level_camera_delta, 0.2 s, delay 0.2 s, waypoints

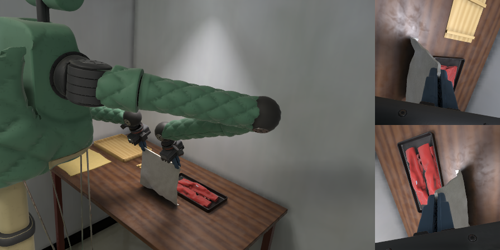R 18 715 1348, 33 90 27, -58 42 -70, 3. L -160 715 1508, 26 91 33, 61 -42 67, 3. Base. Camera 957, 3 35 94, 100 -9 0

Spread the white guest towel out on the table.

R480540480503499498497 L480540480505500496499 B500500500
